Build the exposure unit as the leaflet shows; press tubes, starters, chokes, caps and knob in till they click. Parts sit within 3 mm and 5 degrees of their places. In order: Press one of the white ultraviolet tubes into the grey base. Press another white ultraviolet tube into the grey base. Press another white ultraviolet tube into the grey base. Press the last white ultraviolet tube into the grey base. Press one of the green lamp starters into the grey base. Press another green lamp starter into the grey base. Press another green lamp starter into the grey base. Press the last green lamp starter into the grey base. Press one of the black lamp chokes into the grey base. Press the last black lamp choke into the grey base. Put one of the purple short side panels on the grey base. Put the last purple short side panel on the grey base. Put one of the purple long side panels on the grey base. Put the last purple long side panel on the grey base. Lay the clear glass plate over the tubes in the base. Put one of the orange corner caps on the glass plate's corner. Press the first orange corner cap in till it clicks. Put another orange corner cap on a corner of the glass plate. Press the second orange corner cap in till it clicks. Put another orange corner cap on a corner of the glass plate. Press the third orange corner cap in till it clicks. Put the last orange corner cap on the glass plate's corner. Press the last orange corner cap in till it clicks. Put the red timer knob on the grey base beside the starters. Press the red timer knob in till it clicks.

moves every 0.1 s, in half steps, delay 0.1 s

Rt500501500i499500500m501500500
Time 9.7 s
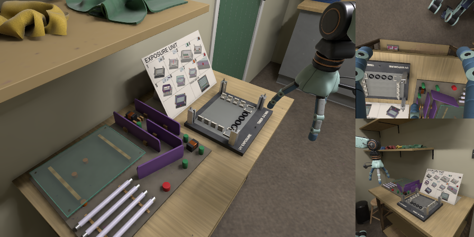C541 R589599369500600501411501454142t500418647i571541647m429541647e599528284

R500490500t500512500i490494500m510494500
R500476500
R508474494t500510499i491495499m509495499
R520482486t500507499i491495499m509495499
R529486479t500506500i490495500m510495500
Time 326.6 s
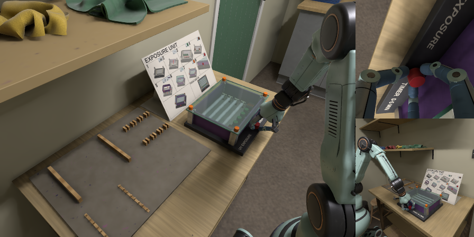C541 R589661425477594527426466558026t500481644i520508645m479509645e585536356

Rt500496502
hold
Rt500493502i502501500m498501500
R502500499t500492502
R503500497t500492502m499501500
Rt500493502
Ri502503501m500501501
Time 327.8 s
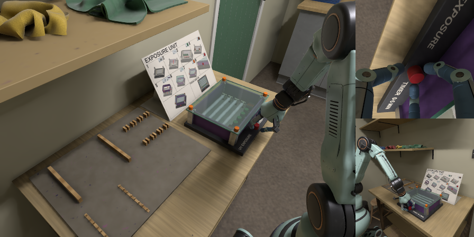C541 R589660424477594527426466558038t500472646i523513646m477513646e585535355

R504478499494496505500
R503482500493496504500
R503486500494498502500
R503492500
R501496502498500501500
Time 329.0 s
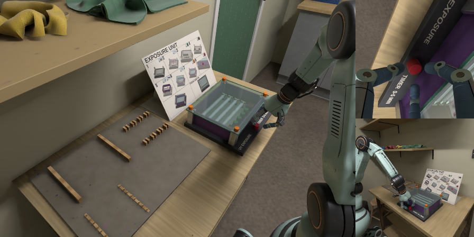C541 R590654424474594521426466558040t500472647i524513646m476514647e586534354

Rt500505500i496498500m505497500
Rt500505500m505498500
Rt500505500i496498501m505497500
Rt500505500i496498500m505497500
Rt500505500i496498500m505497500
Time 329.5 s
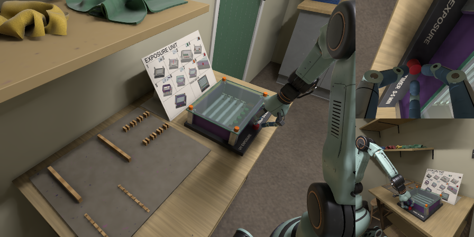C541 R590654424474594521426466558023t500481647i518510647m484509647e586534354

Rt500505500i495497500m505497500
Rt500505500m505497500
Rt500505500i495497500m505497500
Rt500505500i495497500m505497500
Rt500505500i495497500m505497500
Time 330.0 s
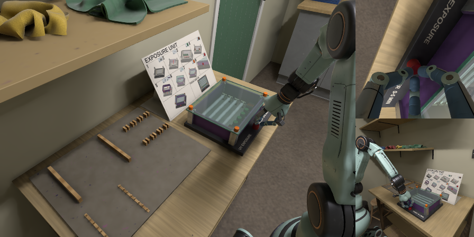C541 R590654424474594521426466558009t500488647i513507647m490506647e586534354

Rt500505500i495497500
Ri495497500m503498499
Rt500504497i495497497m507496496
Rt500506497i494497496
Ri494497496m507495496
hold
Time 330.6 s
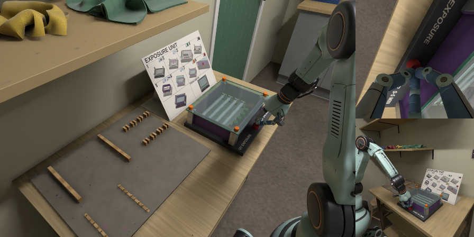C541 R590654424474594521426466558000t500493647i507504647m494504648e586534354

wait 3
R497500503
R491504508m507496496
R491508508
R495510504t500505497
R498510501m506496496
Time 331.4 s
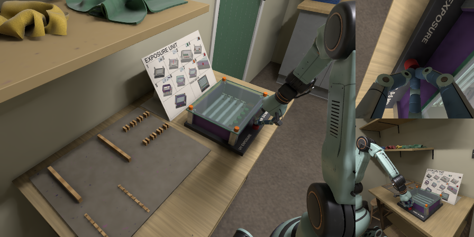C541 R589656425474594521426466558000t500494647i507504647m494504648e586535355

R500512500
R500516500t500504498
R498520501
R498526501t500506497i490493494m511492493
R497532503t500509495i485489490m516489489
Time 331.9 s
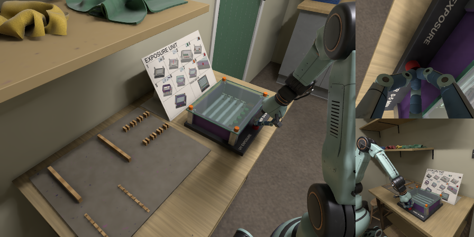C541 R589657425474594522426466557000t500496645i507506647m494506647e586536356

R497534503t500509495
Rm516488490
Rt500509496m516487490
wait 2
R494534502
R494536502
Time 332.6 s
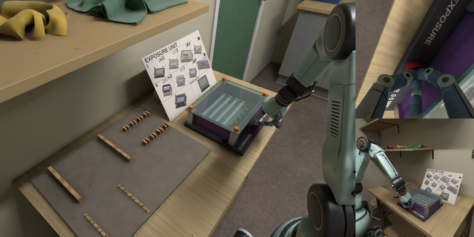C541 R589657425473594523426465557000t500498645i506507647m495507647e586536356

hold
hold
R494518502t500504497i489491492m512489492
R496500501t500486502i506500499m495499499
R502490496t500469502i524511500m475511500
R512482490t500467502i530516501m469516500
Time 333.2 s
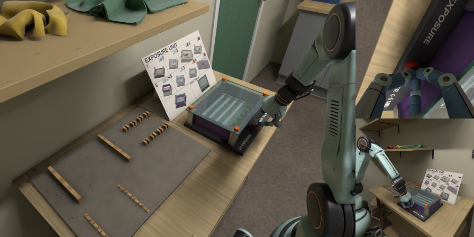C541 R589657425474594521426466558003t500491645i509506646m493505646e586536356

R517478489499500498500t500469501
R514474491496500495500t500485500
R511462491492500491500
R512450490490500488500t500499500
R518440488486500483500
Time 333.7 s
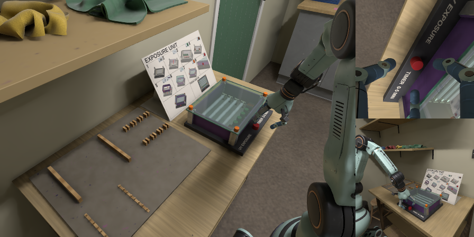C541 R593649422478596518424472559070t500456647i537521647m463521647e586533350

R521432485483500480500
R518428488484500477500
R514426489486500480500
R509436492489500486500
R505448496491500489500
